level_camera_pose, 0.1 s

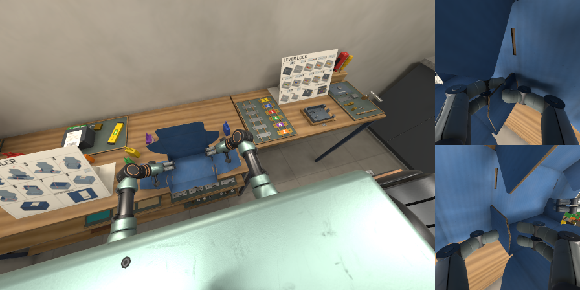R -35 708 369, -62 78 8, -74 -55 -39, 26, tips 0 -22 129, 12 21 131, -12 21 131. L -251 747 310, 48 75 45, -84 55 -3, 0, tips 0 2 116, 12 -11 132, -12 -11 130. Base. Camera 771, 0 86 51, 100 0 0
R491677342438578508426445461026t500500500i500500500m500500500 L437687328548575545416555497000t500500500i500500500m500500500 B500500500

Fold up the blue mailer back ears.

R492672341437577507427444462032t500496500i500504500m500504500 L438688327547576544416554497000t500504515i500521476m500518487
